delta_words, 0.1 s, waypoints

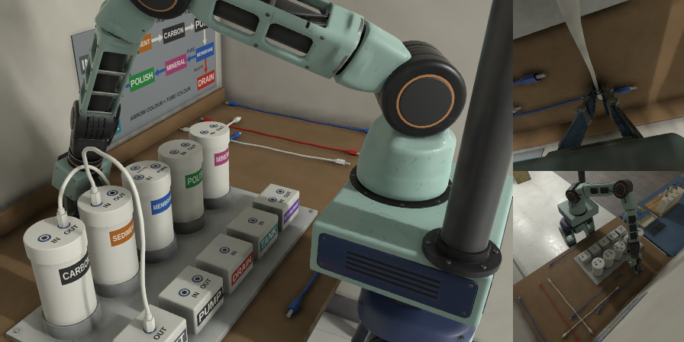R -382 615 891, -34 92 18, -47 0 -88, 14. Base. Camera 626, 0 48 88, 100 -1 0

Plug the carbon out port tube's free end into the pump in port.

R right 9 up 62 away 1 tipaway 0 close 14 B500500500
